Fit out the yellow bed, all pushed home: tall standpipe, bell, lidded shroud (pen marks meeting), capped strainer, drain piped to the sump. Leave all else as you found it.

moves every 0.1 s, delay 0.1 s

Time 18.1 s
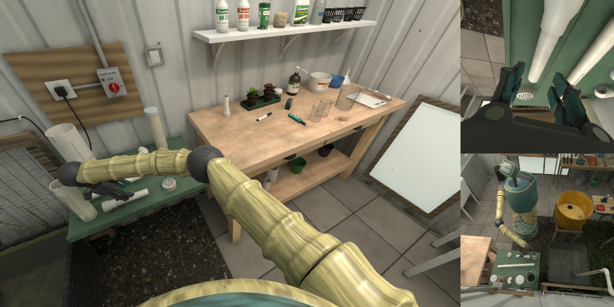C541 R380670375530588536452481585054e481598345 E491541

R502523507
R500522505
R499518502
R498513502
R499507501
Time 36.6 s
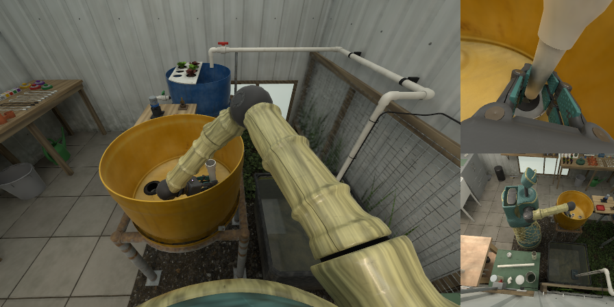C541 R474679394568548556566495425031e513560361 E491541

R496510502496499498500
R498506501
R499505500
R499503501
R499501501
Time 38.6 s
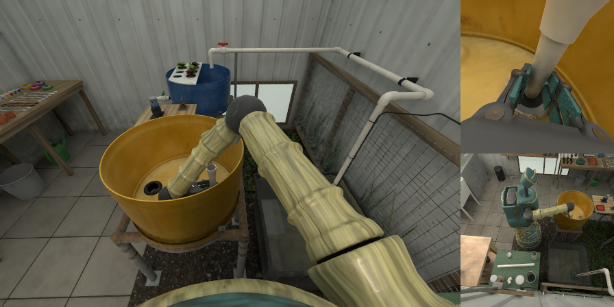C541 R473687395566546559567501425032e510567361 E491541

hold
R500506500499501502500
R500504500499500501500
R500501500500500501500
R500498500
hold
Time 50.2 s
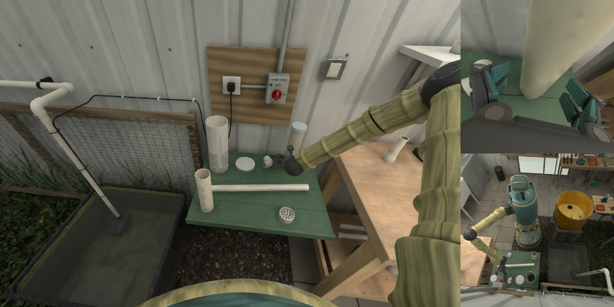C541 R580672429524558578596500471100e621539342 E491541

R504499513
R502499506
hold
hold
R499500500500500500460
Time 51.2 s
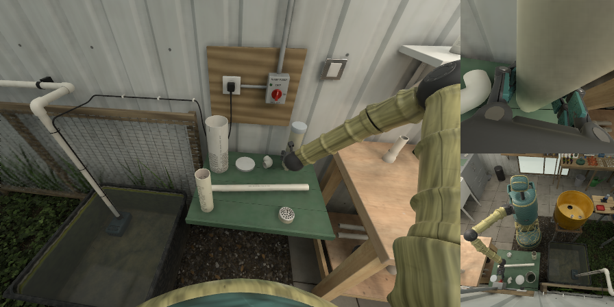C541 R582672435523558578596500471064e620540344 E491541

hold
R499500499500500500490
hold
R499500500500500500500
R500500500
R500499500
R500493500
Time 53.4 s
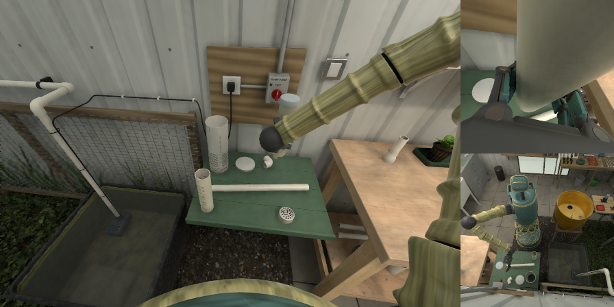C541 R552623410538558572589500454064e605503331 E491541

R459457503500506499500e465477496
R460456503500506500500
R459456503500507500500
R460457503501507500500
R463461503501506500500
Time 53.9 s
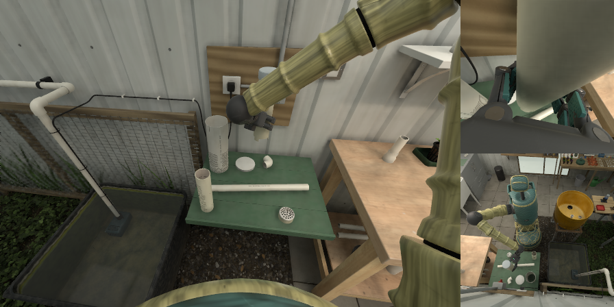C541 R530599412547558567582500443064e586490329 E491541

R468466502500505500500
R478475501500503500500
R487485501
R494493501501501500500
hold
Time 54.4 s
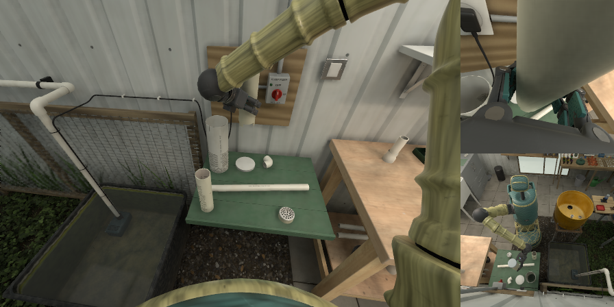C541 R515583413552558563577500437064e574484327 E491541

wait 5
R500499499
hold
hold
R500499500
hold
B500500501
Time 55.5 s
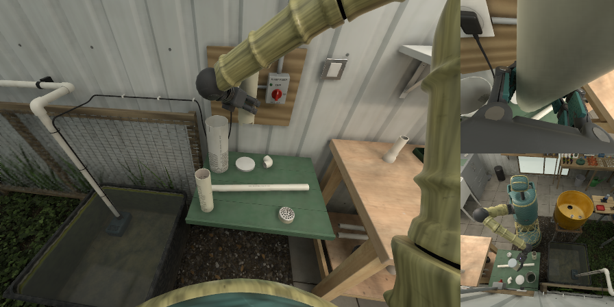C541 R515583413552558563577500436064e573484326 E491541

B500500506
B500500513
B500500521
R498499499 B500500528
R498499499 B500500534
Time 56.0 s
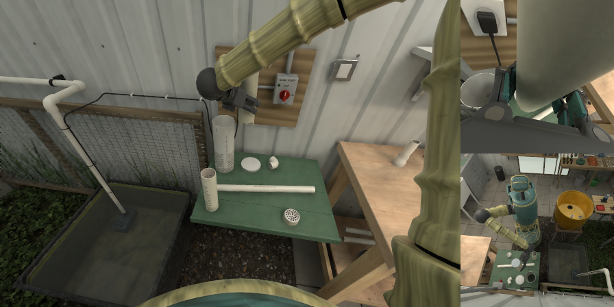C541 R515583413552558563577500436064e573484327 E491541

R498499500 B500500540
B500500546
B500500552
R499499499 B500500558
R498499499 B500500563
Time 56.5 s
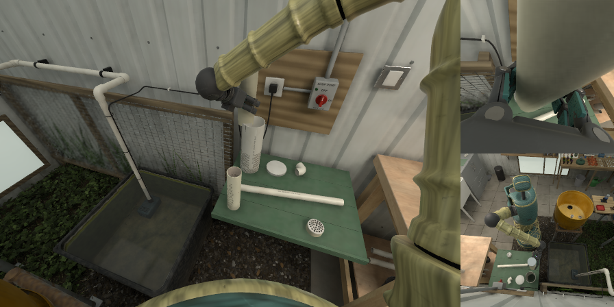C541 R515583413552558563577500436064e572484327 E491541

B500500567
R499499499500499500500 B500500571
R499499499 B500500574
B500500578
B500500580
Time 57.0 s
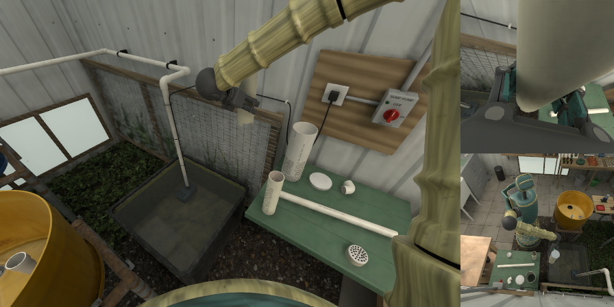C541 R514583413551558563577500437064e576484324 E491541

B500500582
R499499499 B500500583
B500500584
B500500584
B500500583
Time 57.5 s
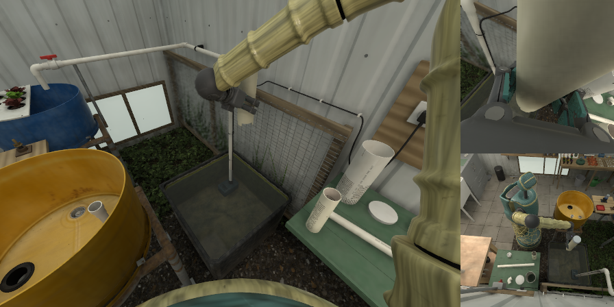C541 R514583413552558563577500437064e576484324 E491541

B500500581
B500500581
B500500578
B500500574
B500500571
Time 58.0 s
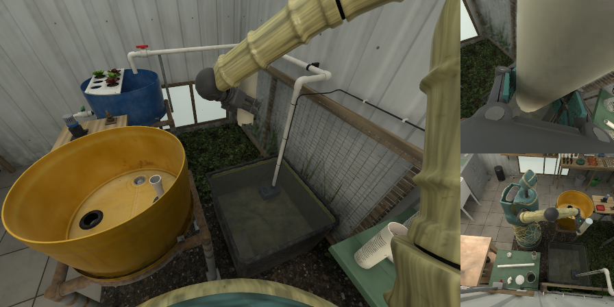C541 R514583413552558563577500437064e576484324 E491541

B500500567
B500500563
R500499500 B500500558
R501499500 B500500553
R501499499 B500500547
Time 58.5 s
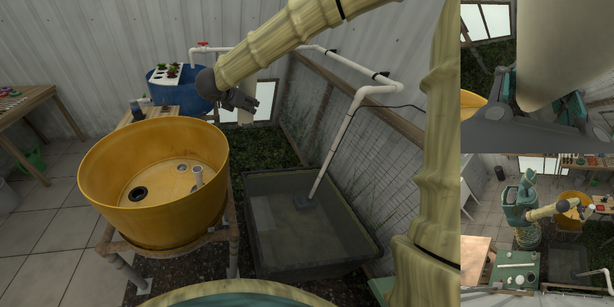C541 R514583413552558563577500437064e575484325 E491541

B500500541
B500500534
R501499499 B500500528
B500500521
B500500514
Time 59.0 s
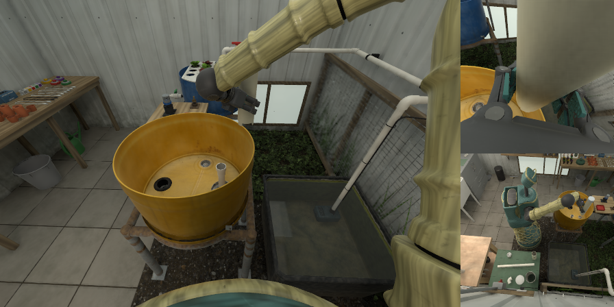C541 R515583413552558563577500437064e573484326 E491541

R501499499 B500500507
hold
hold
R500499500
hold
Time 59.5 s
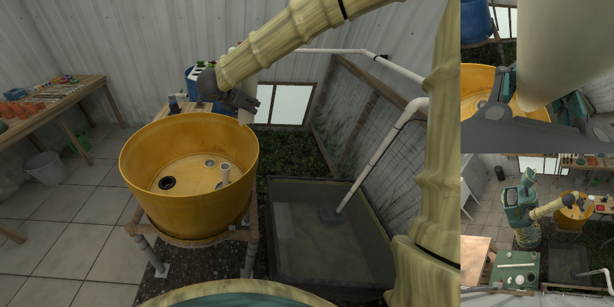C541 R515583413551558563577500437064e573484326 E491541

hold
R499500499
R497505497
R493513495500501500500
R487526492
R481538488500502499500
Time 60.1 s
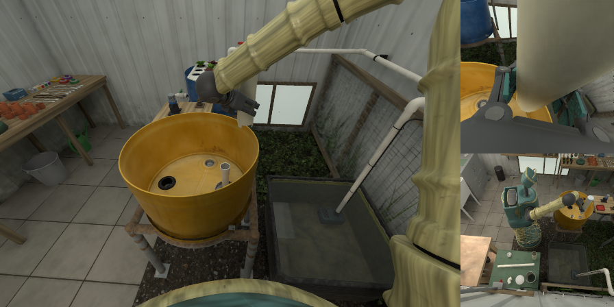C541 R514586412552558563577500436064e571485328 E491541

R478546486500502499500
R477548485500502500500
R478548485500502500500
R479546485500502500500
R479544485499502500500e471527520
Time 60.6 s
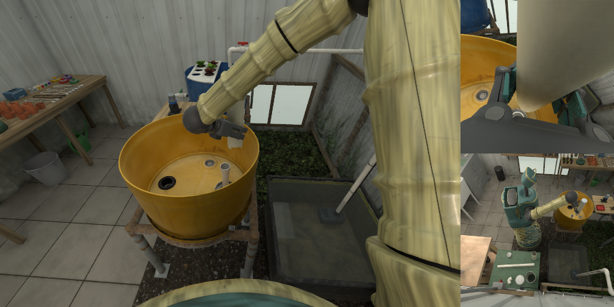C541 R504608406554557561575500434064e553495339 E491541

R481539486
R487529490500501500500
R492517494
R496507496
hold
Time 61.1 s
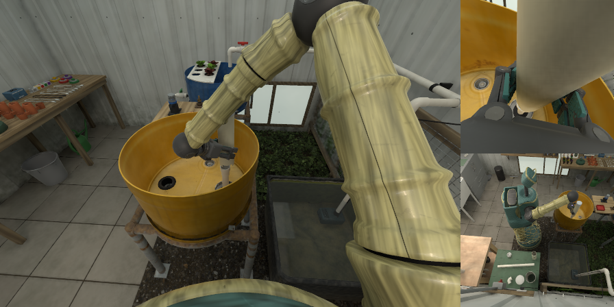C541 R494629399557557559573500431064e540507346 E491541

hold
hold
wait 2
R499499500
hold
hold
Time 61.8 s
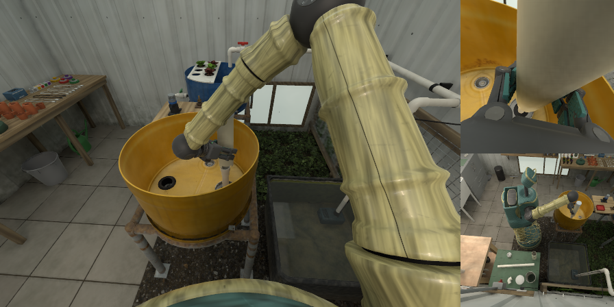C541 R494630399556557559573500431064e540507347 E491541

hold
R497504500
R495510501
R496516501
R498520500
R499527499
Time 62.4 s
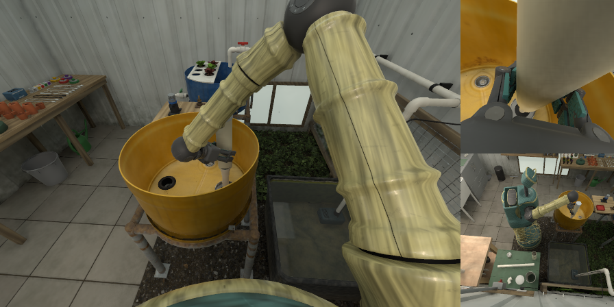C541 R493634399557557559572500431064e537510348 E491541

R499533499
R499538500
R500541500
R500542499
R500541499
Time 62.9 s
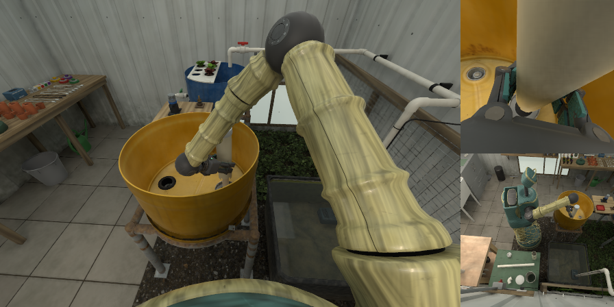C541 R492653399557557559572500431064e531523354 E491541

R499541499e490533511
R499538499e492533510
R500531499
R500523499
R500516499
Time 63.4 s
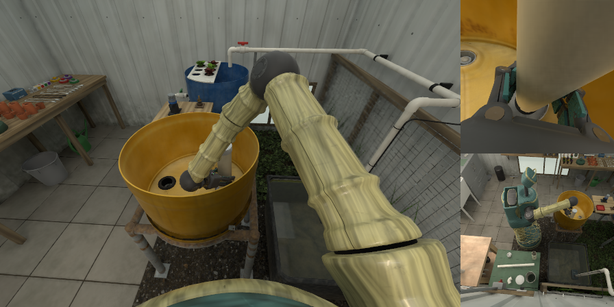C541 R492675399557557559572500431064e525541360 E491541

R500513499
R500510500
R500508500
hold
R499502499
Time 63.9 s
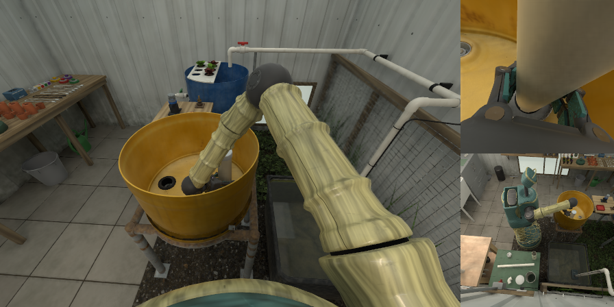C541 R492682399557557559573500431064e523547361 E491541

hold
hold
R500502500500500500540
R500502500500500500540
R500502500500500500540
R499500500500500500526
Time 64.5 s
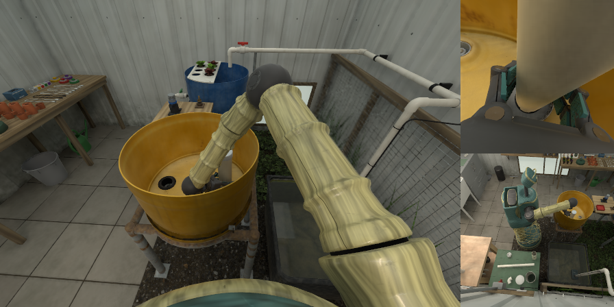C541 R492682399556558559573500431072e523547361 E491541

hold
R500499500
R499497498
R496492495
R491483490
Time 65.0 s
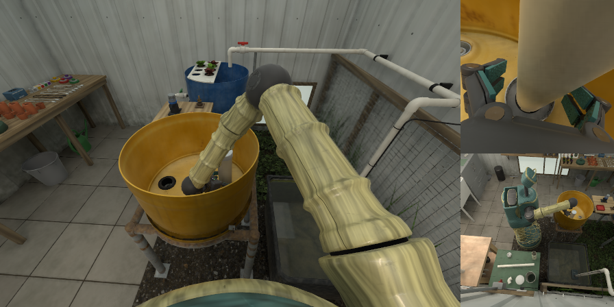C541 R492682399556558559573500431108e523547361 E491541

R486473485
R484465483
R485458484
R489452488
R494446494
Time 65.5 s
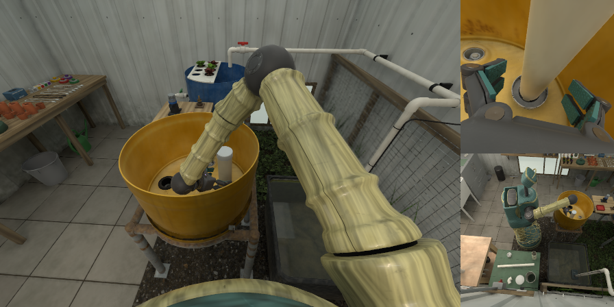C541 R486669392556558559573500431107e522534357 E491541

R498442498e518460486
R500441499
R501442501
R501441501
R502442503500499500500
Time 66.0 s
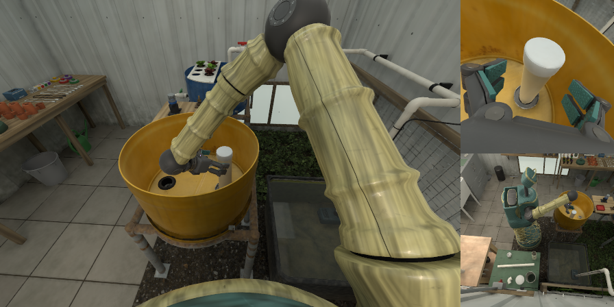C541 R483639389556558560573500432108e531512348 E491541

R506443507500497501500
R512446513500494501504
R517451519500490502500
R523460526499486504500
R529470532499483505500e571491488
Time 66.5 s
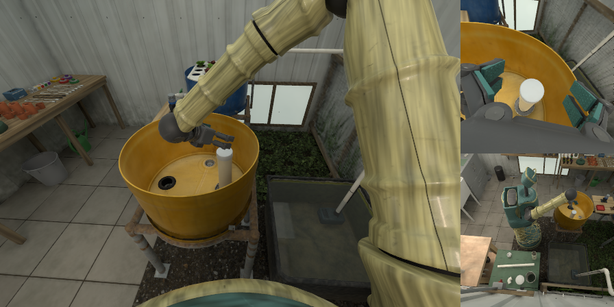C541 R488605395548559564579502439112e549493337 E491541

R531481535499481505500
R528491532499482505500
R520496524499486504500
R512499515500491502500
R506500508500495501500
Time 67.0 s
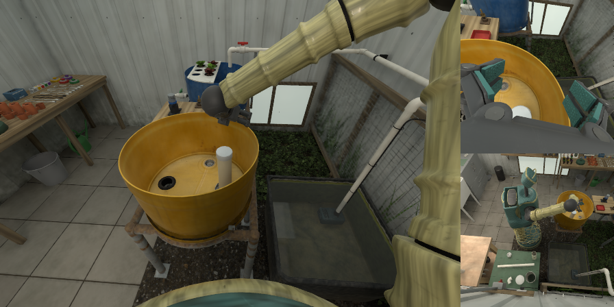C541 R503596412521564574594508466112e583492331 E491541

R502501503
hold
hold
hold
B500500499
B500500493
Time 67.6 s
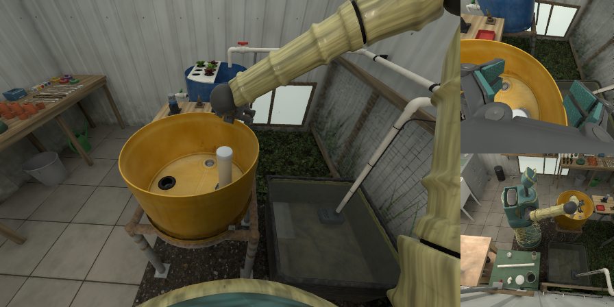C541 R505596414517564575595509470112e588493331 E491541

B500500484
B500500476
R502499500 B500500468
B500500460
B500500454
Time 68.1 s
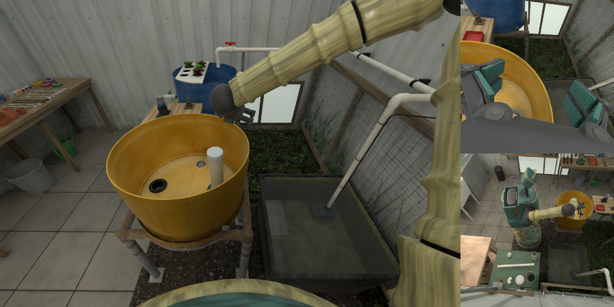C541 R505596414518564575595509470112e588493331 E491541

R501500499 B500500447
B500500441
B500500435
B500500430
R500499499 B500500425
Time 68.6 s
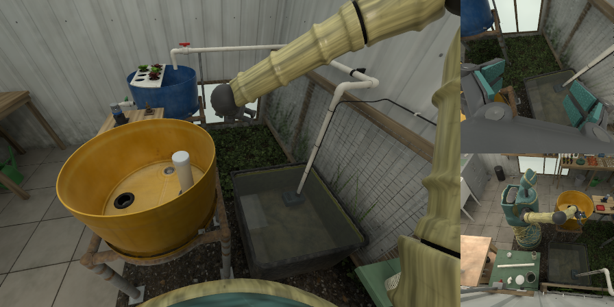C541 R505596414517564575595509470112e591493328 E491541

B500500423
B500500421
R500500500 B500500419
B500500418
B500500419
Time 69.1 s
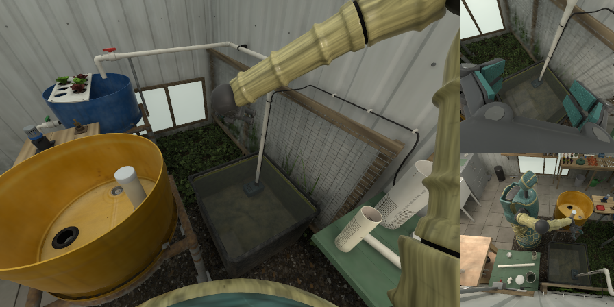C541 R506596414517564575595509470112e588493331 E491541

B500500419
B500500421
B500500424
B500500427
B500500431
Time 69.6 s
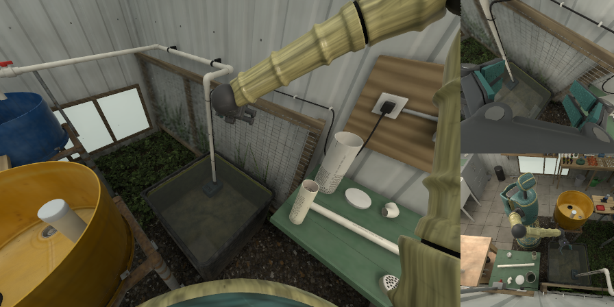C541 R506596414517564575595509470112e588493331 E491541

B500500436
B500500442
B500500449
R498499500 B500500455
B500500462
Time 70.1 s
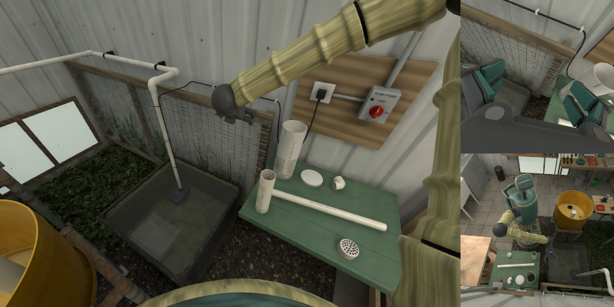C541 R506596414517564575595509470112e590493329 E491541

R498500499 B500500470
B500500478
B500500485
R498500500
hold
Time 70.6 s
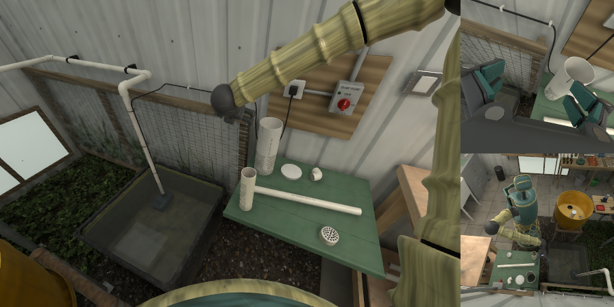C541 R505596414517564575595509470112e588493331 E491541

hold
hold
hold
R504501502498499500500
R509503504496499500500
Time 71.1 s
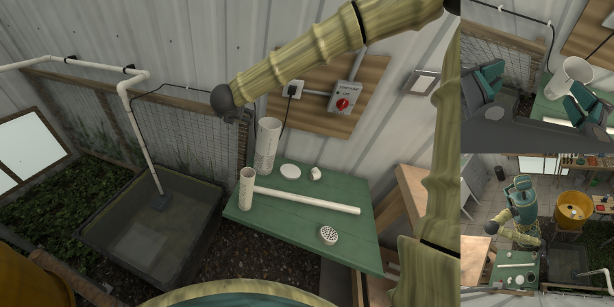C541 R505596414517564575595509470112e588493331 E491541

R519505508492498501500
R528508511488496501500
R538510516484494502500
R544513518481494502500e545523496
R547513520479494502500e543528499
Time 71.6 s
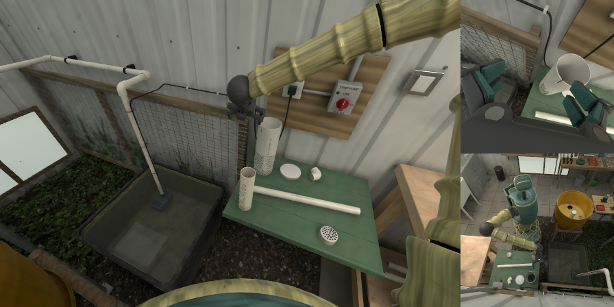C541 R517599419512577563597505475112e601498329 E491541

R546513519479493502500e536529501
R539511516482494501500e527527502
R531509512486495501500e517522504
R520505509491497500500e510514503
R513503505495499500500e506509502
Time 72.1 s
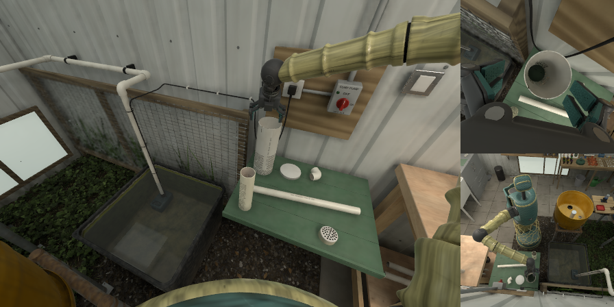C541 R540606428504594533599501485112e618512329 E491541

R506501502498499500500
R501500500
hold
hold
R500505501
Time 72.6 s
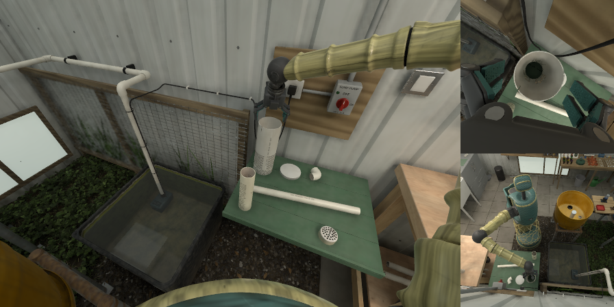C541 R543607430503596529599501487112e620515330 E491541

R503512503500501499500
R504518504
R503520504
R501518503
R500515502
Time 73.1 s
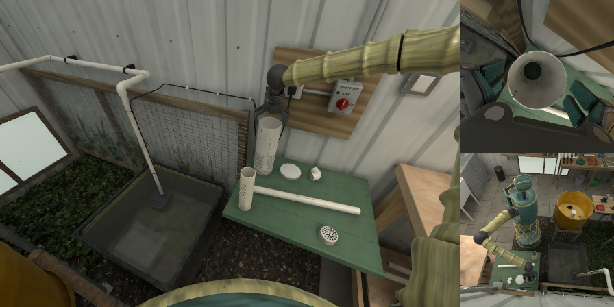C541 R545614431505596529599499486112e619517332 E491541

R500515501
R500514502
R500511501
R500508501
R500504500
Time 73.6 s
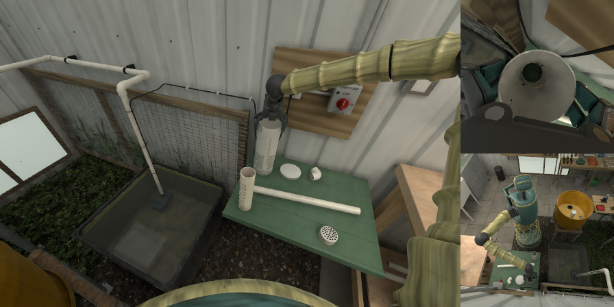C541 R545622433505596529599499486112e619520335 E491541

hold
hold
R499500500500500500487
R499500500
hold
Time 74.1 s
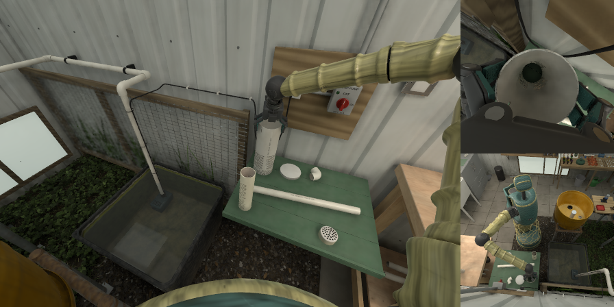C541 R545623433505596529599500486110e618521335 E491541

hold
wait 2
R499493500
R499484499
R495471497500502500500
R489461494500505500500
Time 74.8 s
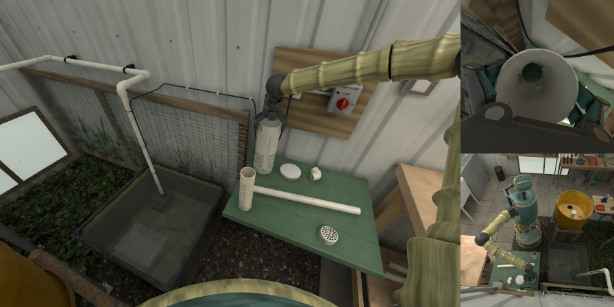C541 R545620433505596529599499486106e619520334 E491541

R479456490500510500500
R470456486500515500500
R465456484501517499500
R464456482501518499500
R463455482500519500500e464467494
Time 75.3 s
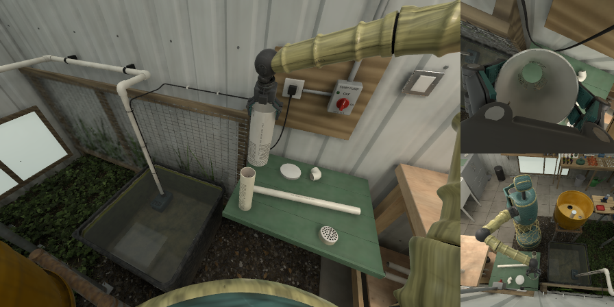C541 R535601428509596527595500468106e610507331 E491541

R464455482500519500500
R464455483501518500500
R464456483501518500500
R464456482500519500500
R464456483500519499500
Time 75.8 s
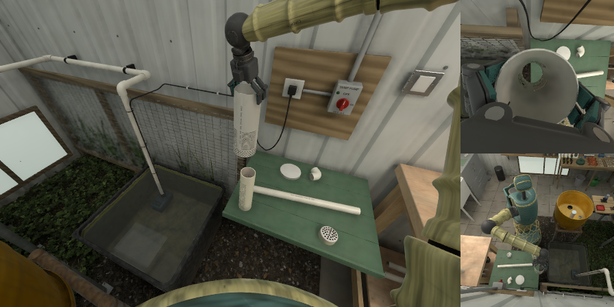C541 R514575417519596522576500434106e591491328 E491541

R464455483501518499500
R465457483501517500500e462479488
R469461484501516500500e465482488
R474468487500513500500e471487491
R482478492500509500500
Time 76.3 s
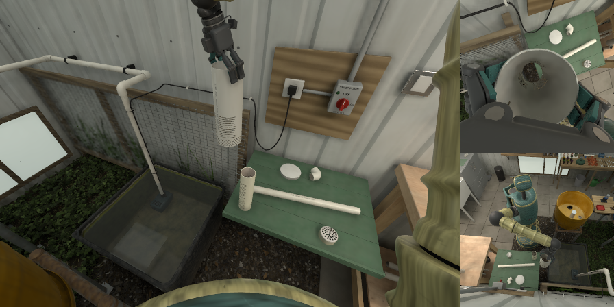C541 R496552408526596514549499413106e571480322 E491541

R490486495501505500500
R496493498501502500500
R499497499
hold
hold
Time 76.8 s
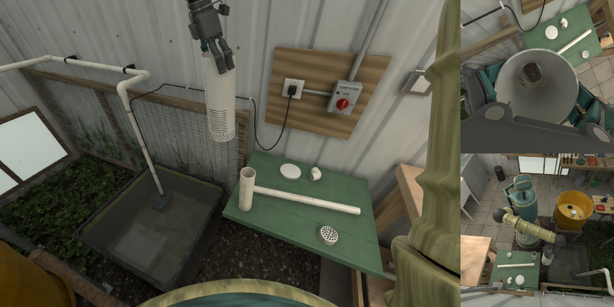C541 R490545406527596512541500409106e564477320 E491541

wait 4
R500499499
hold
hold
R500499500
B500500502
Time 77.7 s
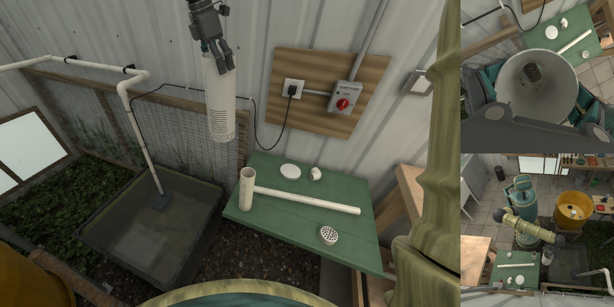C541 R490545405527596512541500409106e565477320 E491541

B500500508
B500500516
B500500525
R497499499 B500500534
B500500543
